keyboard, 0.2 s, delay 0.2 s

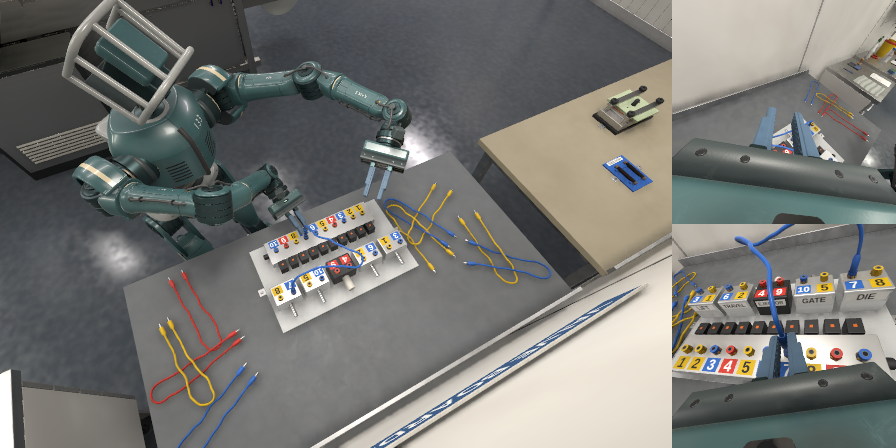R -92 986 545, 57 49 -66, -76 0 -66, 11. L 101 693 483, -29 41 -87, -95 0 32, 23. Base. Camera 1955, 1 87 50, 100 -1 0

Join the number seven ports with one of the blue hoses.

R> f12 s1 x11
